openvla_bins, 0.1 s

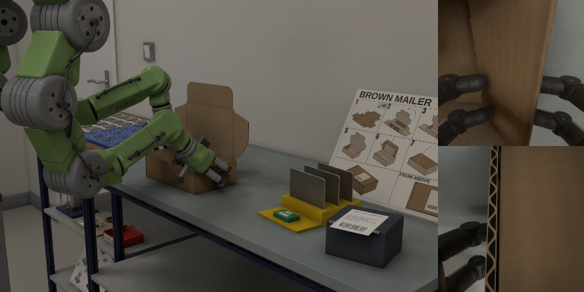R 4 92 1492, 55 55 62, -65 -17 74, 6, tips 18 -11 128, 18 11 127, -18 12 128, -18 -10 127. L -136 45 1642, 19 93 31, -66 -11 74, 40, tips 18 27 130, 18 -30 130, -18 -28 130, -18 27 129. Base. Camera 462, -1 -97 -23

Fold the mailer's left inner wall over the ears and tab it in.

128 128 128 128 128 128 6 128 128 128 128 128 128 128 128 128 128 128 128 128 128 129 137 129 119 66 128 128 128 128 129 128 128 129 128 128 128 128 128 128 128
